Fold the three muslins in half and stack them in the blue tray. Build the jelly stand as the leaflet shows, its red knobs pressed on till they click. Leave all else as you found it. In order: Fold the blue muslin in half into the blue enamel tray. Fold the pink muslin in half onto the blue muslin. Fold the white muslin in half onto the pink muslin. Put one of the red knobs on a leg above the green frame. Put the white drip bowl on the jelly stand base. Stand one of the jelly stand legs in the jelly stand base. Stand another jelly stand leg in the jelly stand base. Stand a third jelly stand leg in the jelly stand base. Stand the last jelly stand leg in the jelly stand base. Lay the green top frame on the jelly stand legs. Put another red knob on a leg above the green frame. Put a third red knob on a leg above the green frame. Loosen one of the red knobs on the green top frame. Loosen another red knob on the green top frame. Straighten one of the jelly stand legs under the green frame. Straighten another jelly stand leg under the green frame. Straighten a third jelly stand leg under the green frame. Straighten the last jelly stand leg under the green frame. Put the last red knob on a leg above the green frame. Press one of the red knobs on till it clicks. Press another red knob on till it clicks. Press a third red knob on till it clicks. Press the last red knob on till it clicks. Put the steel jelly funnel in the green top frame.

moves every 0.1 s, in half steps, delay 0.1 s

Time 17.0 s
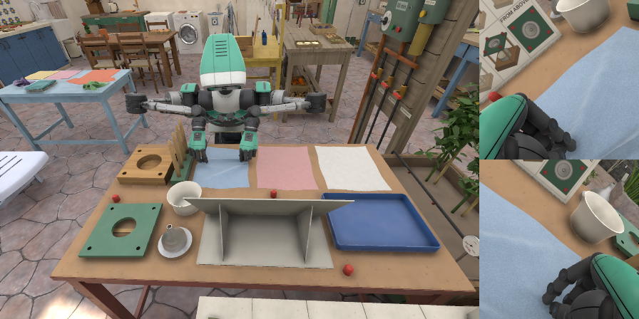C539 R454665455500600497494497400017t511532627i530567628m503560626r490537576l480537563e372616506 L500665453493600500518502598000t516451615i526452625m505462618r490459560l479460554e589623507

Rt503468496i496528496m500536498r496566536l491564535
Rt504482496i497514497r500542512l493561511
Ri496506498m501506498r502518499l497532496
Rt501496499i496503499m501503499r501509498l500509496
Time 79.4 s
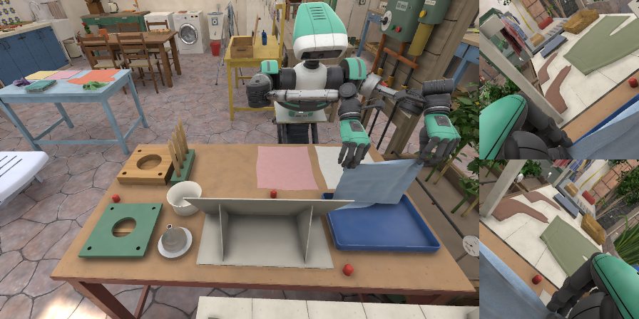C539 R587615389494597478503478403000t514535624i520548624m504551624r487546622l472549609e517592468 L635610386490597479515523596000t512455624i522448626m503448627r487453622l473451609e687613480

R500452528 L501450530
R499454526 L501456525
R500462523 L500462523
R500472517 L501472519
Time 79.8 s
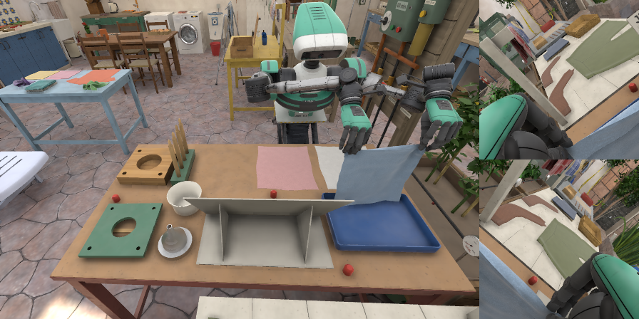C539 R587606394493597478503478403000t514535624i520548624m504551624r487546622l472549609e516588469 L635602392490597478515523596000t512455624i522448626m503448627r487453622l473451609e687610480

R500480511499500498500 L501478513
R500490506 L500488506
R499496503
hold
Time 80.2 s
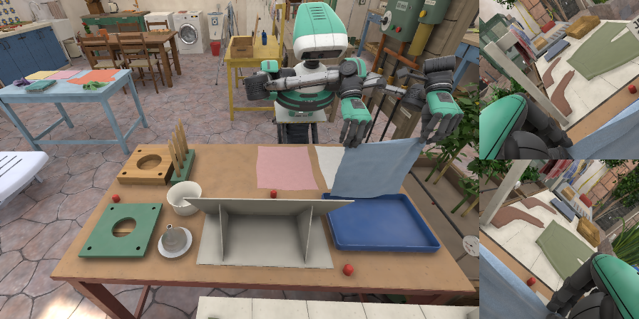C539 R587604396494597477503477403000t514535624i520548624m504551624r487546622l472549609e516587469 L635599393490597478515523596000t512455624i522448626m503448627r487453622l473451609e687609480

hold
hold
hold
hold
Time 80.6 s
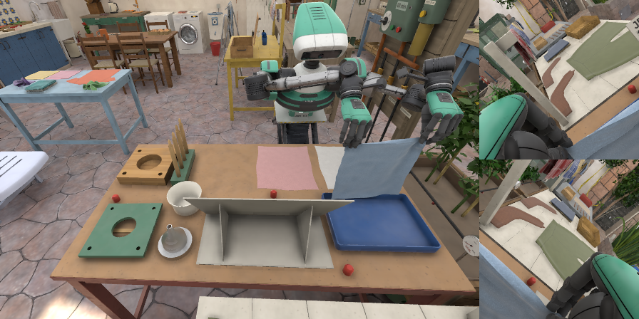C539 R587604396494597477503477403000t514535624i520548624m504551624r487546622l472549609e516587469 L635599393490597479515523596000t512455624i522448626m503448627r487453622l473451609e687609480

hold
hold
hold
hold
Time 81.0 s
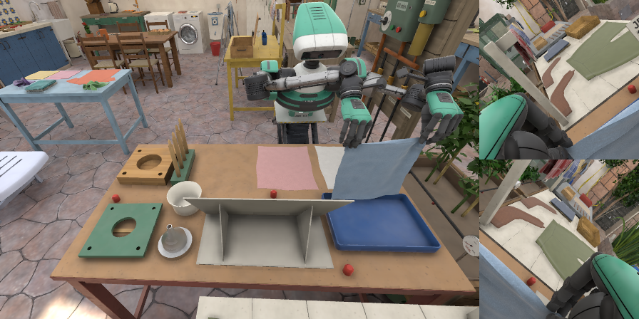C539 R587604396494597477503477403000t514535624i520548624m504551624r487546622l472549609e516587469 L635599393490597479515523596000t512455624i522448626m503448627r487453622l473451609e687609480

hold
hold
hold
hold
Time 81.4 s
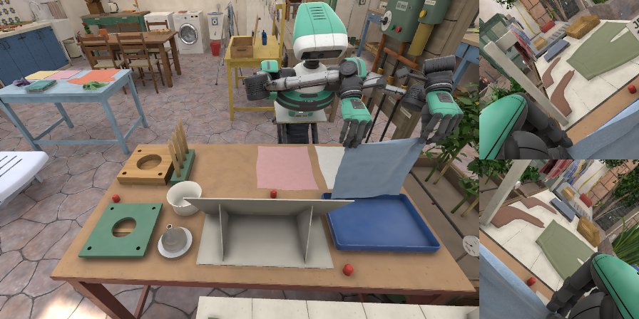C539 R587604396494597477503477403000t514535624i520548624m504551624r487546622l472549609e516587469 L635599393490597479515523596000t512455624i522448626m503448627r487453622l473451609e687609480

hold
hold
hold
hold
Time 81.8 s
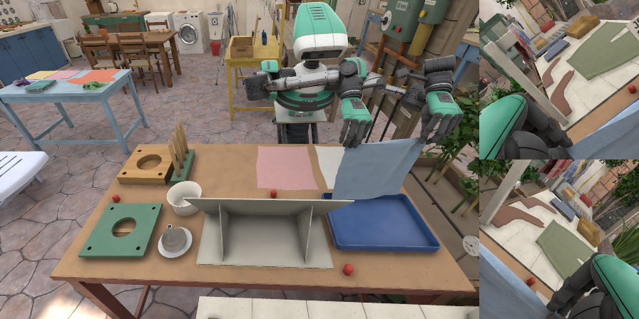C539 R587604396494597477503477403000t514535624i520548624m504551624r487546622l472549609e516587469 L635599393490597479515523596000t512455624i522448626m503448627r487453622l473451609e687609480

hold
hold
hold
hold
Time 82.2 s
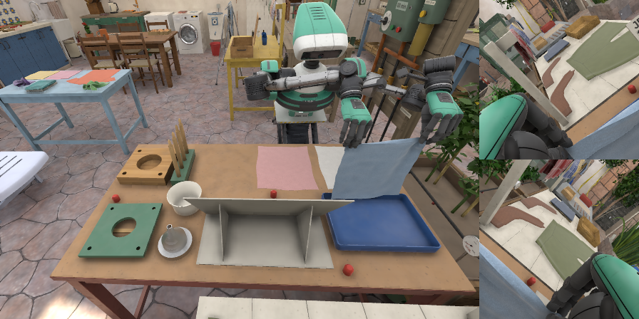C539 R587604396494597477503477403000t514535624i520548625m504551624r487546622l472549609e516587469 L635599393490597479515523596000t512455624i522448626m503448627r487453622l473451609e687609480

hold
hold
R500504500 L500504500
R500510500 L502510499
R499518496 L501518497
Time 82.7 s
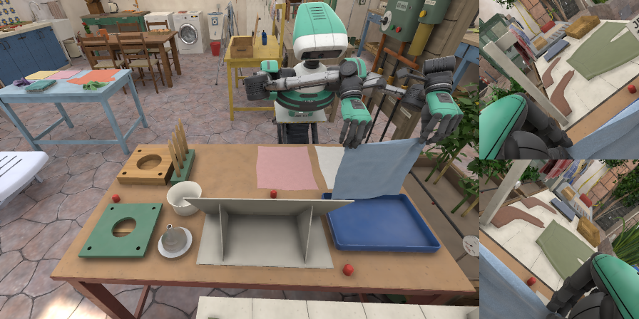C539 R587605396494597477503477403000t514535624i520548625m504551624r487546622l472549609e516587469 L636600393490597479515523596000t512455624i522448626m503448627r487453622l473451609e688609481

R499522492498500501500 L501520491
R497522482 L500522483498500501500
R499522475496500501500 L501522474
R499520468496500500500 L501520470496500501500
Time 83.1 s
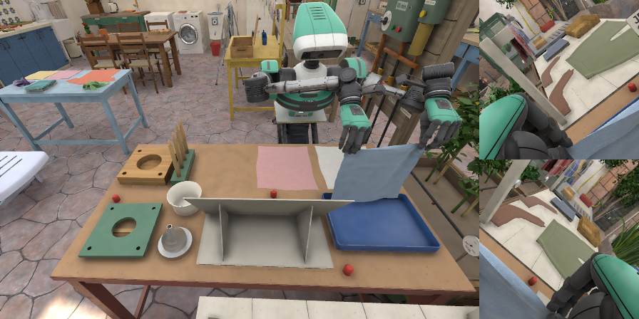C539 R586608393494597477503477403000t514535624i520548624m504551624r487546622l472549609e515589469 L635604391489597478515524596000t512455624i522448626m503448627r487453622l473451609e688611481

R499518468496498500500 L500516468496500500500
R498514467496500500500 L500516468496500500500
R499514468496500500500 L500514468496500500500e491500493
R499516468496500500500 L500516468496500500500e494498496
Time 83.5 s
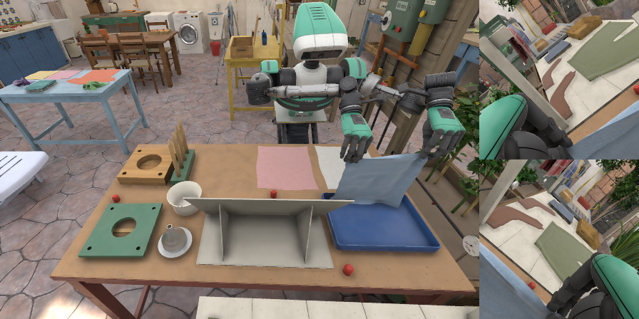C539 R587612385494596474503474404000t514535624i520548624m504551624r487546622l472549609e518591468 L635608383489596475515526595000t512455624i522448626m503448627r487453622l473451609e685612479

R497518469496500500500 L501516470494500502500e491502493
R497520469494500500500e510520494 L499520470494500502500
R499522470 L502520471
R500524472496500501500 L502522471496500500500
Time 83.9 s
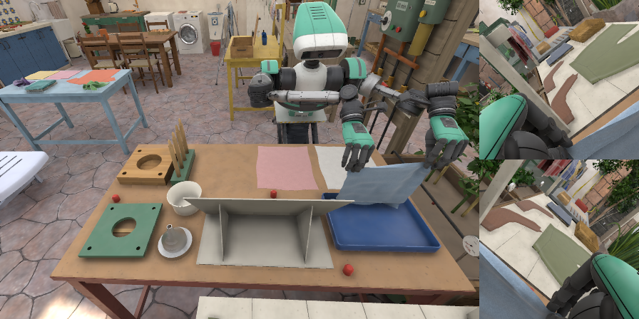C539 R586617379494595471503471404000t514535624i520548624m504551624r487546622l472549609e520595467 L635612377488596473515529595000t512455624i522448626m503448627r487453622l473451609e683614477

R498522473494500500500 L502522471494500500500
R496524474 L501524474494500500500
R498526473496500500500 L501524474
R499526475496500500500 L501524474496500500500
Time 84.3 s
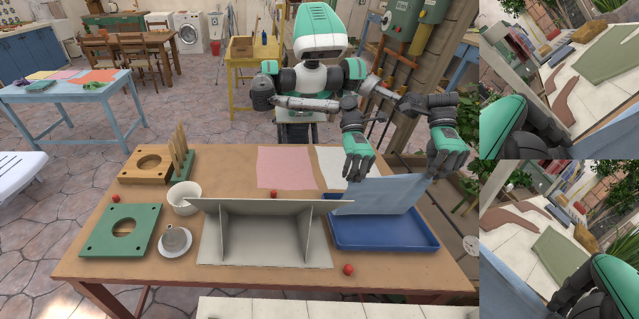C539 R586621373494595468503468405000t514535624i520548624m504551624r487546622l472549609e523597466 L635617371488595470515532594000t512455624i522448626m503448627r487453622l473451609e681616476

R499526475496500500500 L501524474496500500500
R497526475496500500500 L501526476496500500500
R497526475496500500500 L501524476496498501500
R497526475496500500500 L501526476496498501500
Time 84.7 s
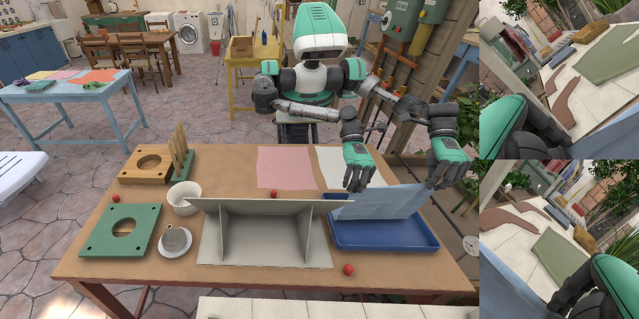C539 R586627368494594466503466406000t514535624i520548624m504551624r487546622l472549609e525600466 L635622366488594468515534593000t512455624i522448626m503448627r487453622l473451609e679618475

R499528475496500500500 L501526476496500500500
R499528475496500501500 L501528476496500500500
R497528475496500501500 L501526476496500500500
R497526475496500500500 L501526476496500501500
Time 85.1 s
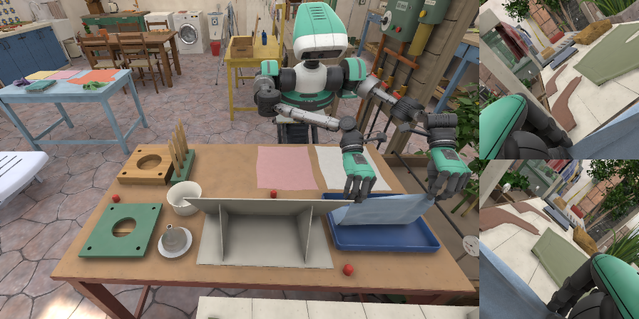C539 R586632363494593463503464407000t514535624i520548624m504551624r487546622l472549609e529603465 L635628361487593465515536592000t512455624i522448626m503448627r487453622l473451609e676620474

R498526477496500500500 L501526476496500500500
R498526477 L501528476
R497528475496500501500 L503526475496500500500
R497528475 L504526477
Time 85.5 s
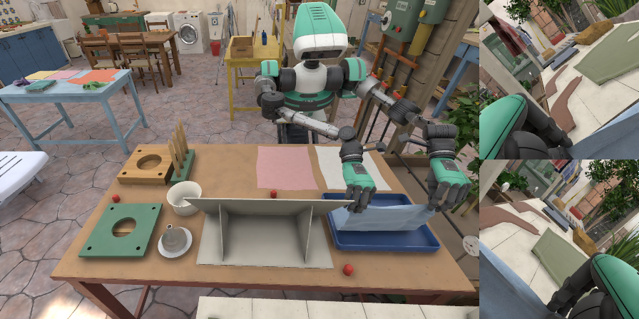C539 R586638358494592461503462408000t514535624i520548624m504551624r487546622l472549609e533606465 L635633355487592463515538591000t512456624i522448626m503448627r487453622l473451609e672621472

R497528475496500500500 L502526478
R498524477 L503524480498500501500
R497522482 L502520482496500501500
R497516486498500501500 L503514486
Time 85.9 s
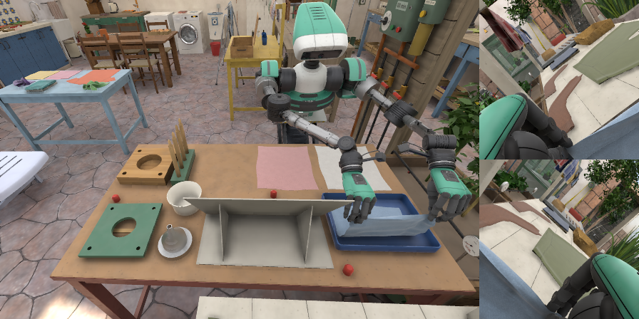C539 R586643353495591460503460408000t514535624i520548624m504551624r487546622l472549609e540608466 L634639351487591462515540591000t512456624i522448626m503448627r487453622l473451609e669622471

R496510491 L503508490
L502502495
R497502499
hold
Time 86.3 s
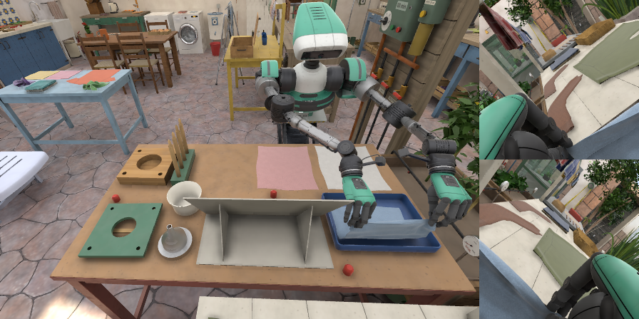C539 R586645352494591459503459409000t514535624i520548624m504551624r487546622l472549609e542609466 L634640350486591461515540590000t512456624i522448626m503448627r487453622l473451609e667622470

hold
hold
R498498505 L502498506
R497498510503502501500 L502498512502500499500
R498498516504502500500 L503500518506500500500i498513495
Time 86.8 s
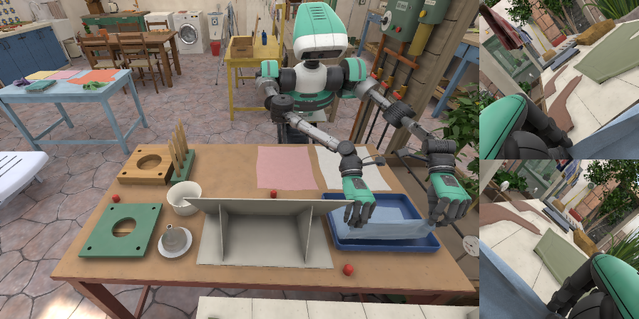C539 R586645353494591460503460408000t514535624i520548624m504551624r487546622l472549609e541609466 L634640351487591462515540590000t512456624i522448626m503448627r487453622l473451609e668623471

R498500522507500502500 L503500525508500499500
R497502527509500501500 L503502529509500501500e526498511
R498502529510502503500 L502504533509500501500
R499502530511502502500 L502506533511500500500
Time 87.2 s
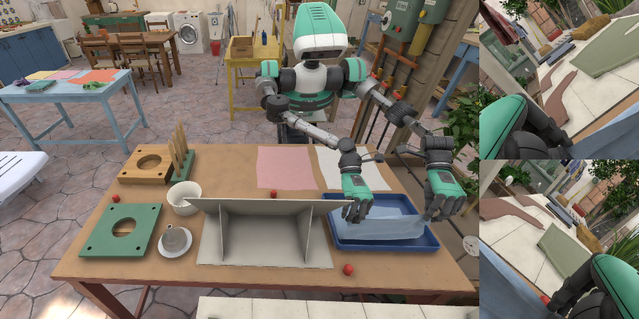C539 R586645358493593465503465406000t514535624i520548624m504551624r487546622l472549609e536608466 L634641356487593467515535592000t512455624i522448626m503448627r487453622l473451609e673623473

R499502530511500502500 L502508533511500500500
R498506529510500503500 L502510533511502500500
R500508528510500503500 L503512531511502500500
R500512528510500503500 L503516531511500500500
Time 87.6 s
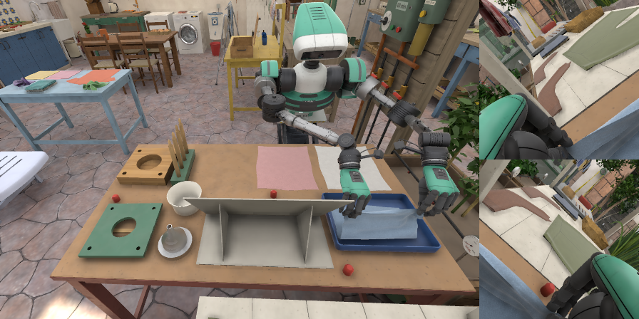C539 R586647363492595470503470405000t514535624i520548624m504551624r487546622l472549609e533608465 L635643362487595473515529594000t512455624i522448626m503448627r487453622l473451609e676624475

R499512526511500502500 L503518531511500500500
R499516526511502502500 L501520530511500500500
R499514526511502502500 L501520530511500502500
R500516528510500503500 L501522530511500500500
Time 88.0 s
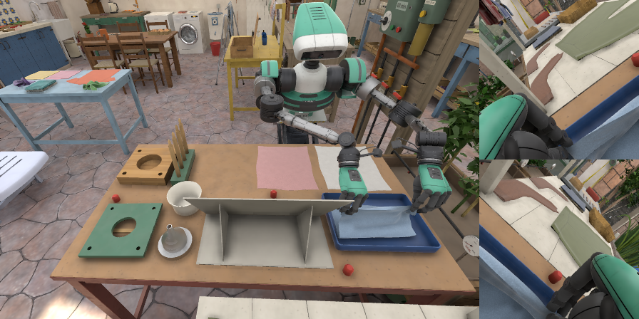C539 R586650369490597478503478402000t514535624i520548624m504551624r487546622l472549609e530608465 L635648368486597480515522596000t512455624i522448626m503448627r487453622l473451609e679626477

R500514528510500503500 L503520529511502500500
R498514529510500503500 L503518529511502500500
R499514526509500501500 L501518530511500500500
R499516526509500501500 L501522530511500500500
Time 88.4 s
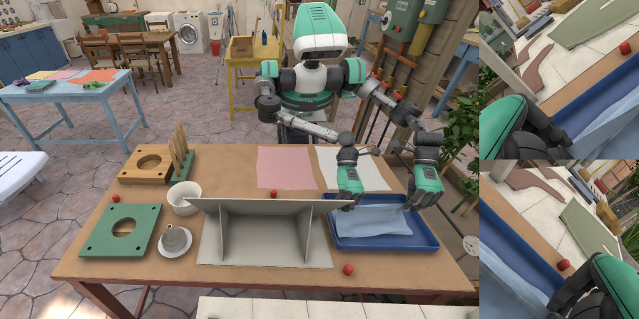C539 R586653375488598484503484401000t514535624i520548625m504551624r487546622l472549609e528609465 L635652374486598487516515598000t512455624i522448626m503448627r487453622l473451609e682627480

R499516526511500502500 L502522527509500501500
R499516526511500502500 L502522527509500501500
R501518525510500503500 L502522527511500500500
R499520526509500501500 L502524527511500500500
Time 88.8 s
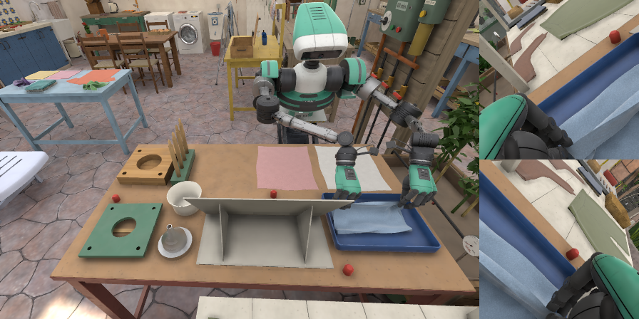C539 R586656380488599490503491400000t514535624i520548625m504551624r487546622l472549609e527609465 L635656379486599492516510598000t512455624i522448626m503448627r487453622l473451609e683628481

R501522525509500501500 L501526525508500499500
R500524522509500501500 L500528523508500499500
R499526513508500503500 L500526517508500499500
R499526498507500502500 L500526500509500501500
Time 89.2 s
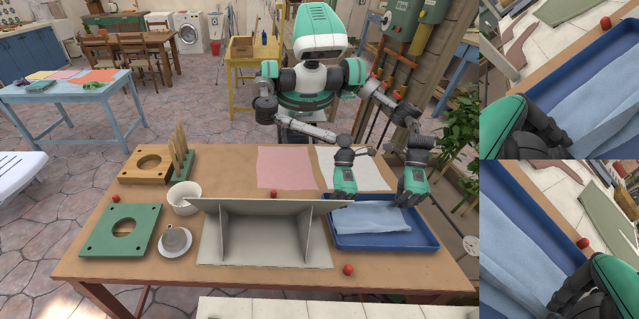C539 R586662385486599497503497400000t514535624i520548625m504551624r487546622l472549609e526611465 L635662385486599499515503599000t512455624i522448626m503448627r487453622l473451609e685630484

R499526485 L501524487
R498522477 L500520478t504487495
R498516477 L500514478
R499510481500500500500 L500508483
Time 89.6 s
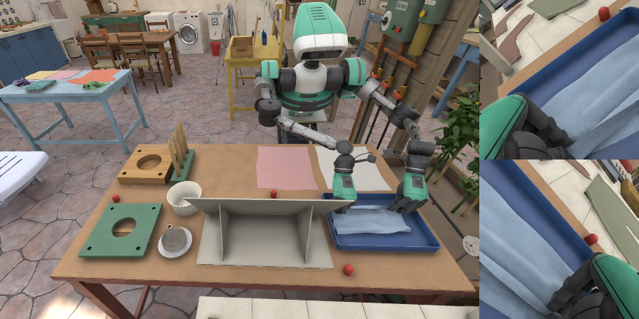C539 R586666381486599499503499400000t514535624i520548625m504551624r487546622l472549609e530613466 L635667381486599502515500599000t512455624i522448626m503448627r487453622l473451609e682631481

R499506485 L502504489
hold
L501502497
hold
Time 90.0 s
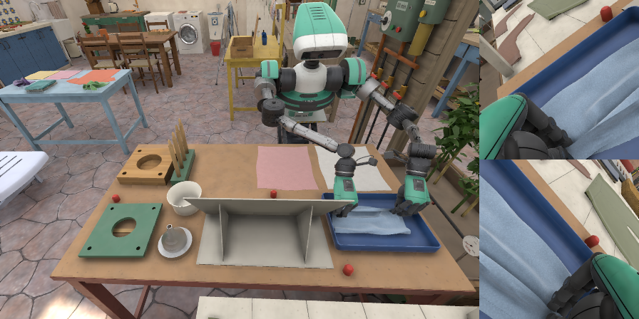C539 R587667379486599499503500400000t514535624i520548625m504551624r487546622l472548609e532613466 L635667380486599502516501599000t512455624i522448626m503448627r487453622l473451609e680631480

L502502499502500499500
hold
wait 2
R497500499t502508497i501495498m500502500r500504500l499504501 L500500500t504491497i498509497m501504497r500496501l499497501
R497496499t501495500i502512502m500515502r499516502l497515503 L501498502t503509501i499493501m501489500r499484502l496488503
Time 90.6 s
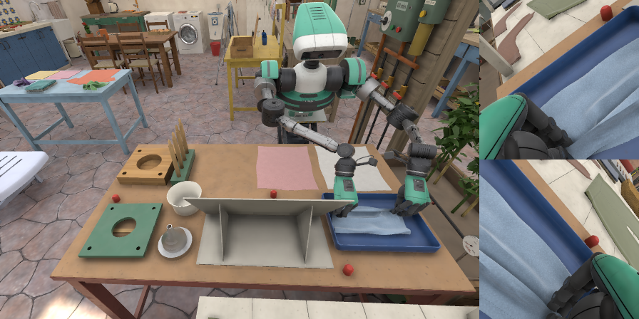C539 R587667379486599499503500400000t514535624i520548625m504551624r487547622l472548609e532613466 L635667380486599502516500599000t512455624i522448626m503448627r487453622l473451609e680631480

R498496501t500479501i501528502m500526502r499532501l498529502 L501496502t503529501i500477501m501476500r499467502l498469502
Rt500473501i500531501m500528501r499532500l500529500 Lt503535500i500469499m501474498r499468500l501471500
R501500502i499525499r501519498l502523498 L499496503t501528499i499474497m501483498r501481498l502479498
R501498502i499514499m500510499r501510498l501515497 Lt500513499m500488498r501490497l503493498
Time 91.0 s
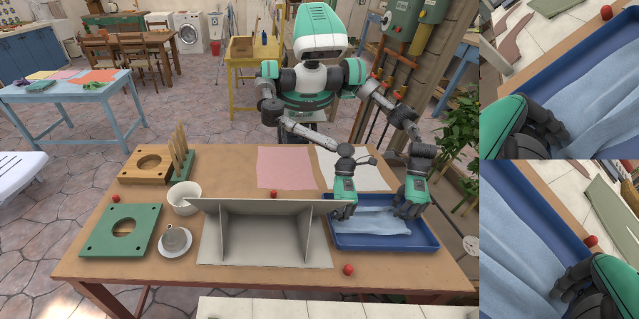C539 R586666379486599499503500400040t515518625i522572627m504575626r486575623l470574612e532613466 L635667380486599502515500599036t515479625i522429628m504427627r486424624l470424612e680631480

R501496504r501505499l501508498 L500496504i499495499l501494498
R501496504l501503499
R501498504l501500500 L500496504l500496499
R500498504
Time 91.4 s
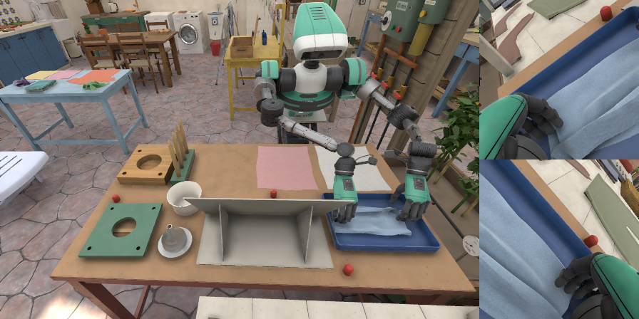C539 R586666380486599499503500400062t515508624i521585626m504585625r487586622l472588609e531613466 L635666380486599502515500599062t515492624i521415625m504415625r487414621l472413609e681631480

R499494503 L499494503
R499490503 L499492503
R501486504 L499484503
R500480506 L500478504499500498500e506486500
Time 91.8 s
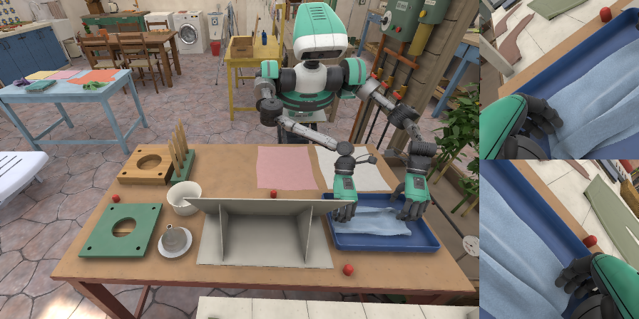C539 R586665380486599499503500400062t515508624i521585626m504585625r487586622l472588609e530612465 L635665381486599502516500599062t515492624i521415625m504415625r487414621l472412609e681630481

R500464506501500497500 L500464504499500496500
R497448510502500493500 L498450507499500492500
R499432513500500489500e472482500 L498432511498500490500
R498422518500500489500 L499420515498500490500
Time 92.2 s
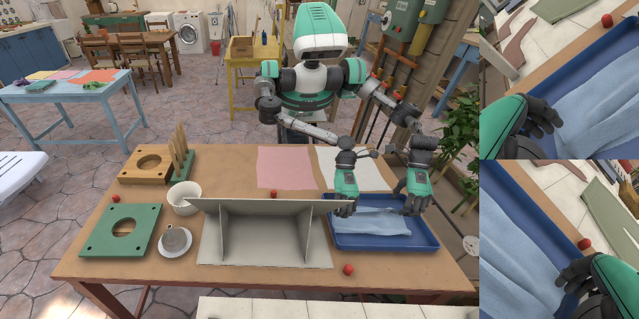C539 R586657382489599500503500400062t515508624i521585626m504585625r487586622l472588609e526609465 L635657382490599502515500599062t515492624i521415625m504415625r487414621l472412609e682626480

R500420522501500491500 L500416517499500492500
R500426523 L498426518
R499454515501500497500 L498454511501500497500
hold
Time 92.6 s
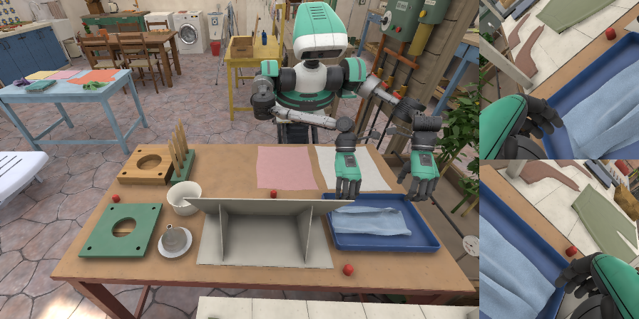C539 R586642386494600499503500400062t515508624i521585626m504585625r487586622l472588609e522604466 L635642385494600501515500599062t515492624i521415625m504415625r487414621l472412609e683621479

R500500500 L500498500
hold
hold
hold
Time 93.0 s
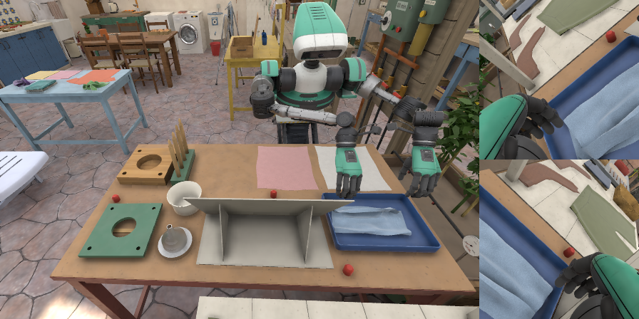C539 R586641386495600500503500400062t515508624i521585626m504585625r487586622l472588609e522604466 L635641385495600501515500599062t515492624i521415625m504415625r487414621l472412609e683621479

hold
hold
hold
R501506497 L499506496
R500514494499500498500 L497514493
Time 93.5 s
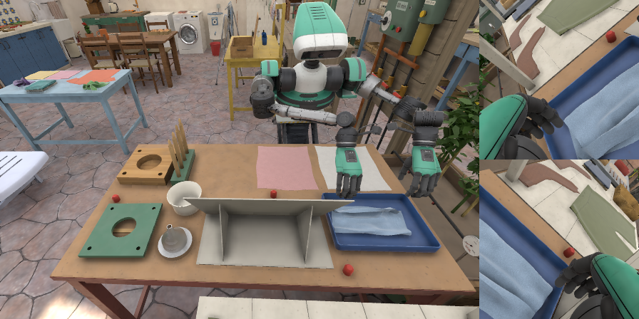C539 R587641386495600500503500400062t515508624i521585626m504585625r487586622l472588609e522604466 L635641385495600501515500599062t515492624i521415625m504415625r487414621l472412609e683621479

R499528487 L496526484
R500536483499502496500 L496536478499500498500
R502544478500502496500 L496544472
R504548477500502494500 L494550468
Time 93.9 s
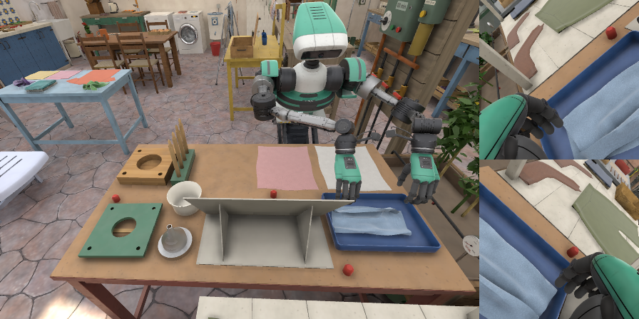C539 R587647384497600499503499400062t515508624i521585626m504585625r487586622l472588609e523606466 L635647382496600501515500599062t515492624i521415625m504415625r487414621l472412609e681622478

R503552475 L493552466497500499500
R501552476498500494500 L492552469
R502546478 L493546471
R502540482500502496500 L494538474499500498500
